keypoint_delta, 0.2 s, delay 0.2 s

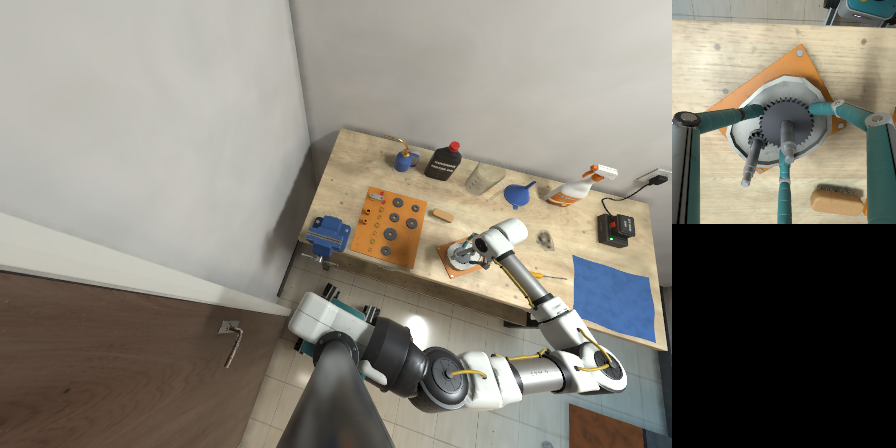R 521 1046 265, -2 100 1, -70 -2 72, 66, tips 0 -36 199, 36 22 200, -35 22 200. Base. Camera 1096, -1 93 36, 100 1 0

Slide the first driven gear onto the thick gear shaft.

R496442504509499492496500504t500492500i504501500m496502500 B500500500
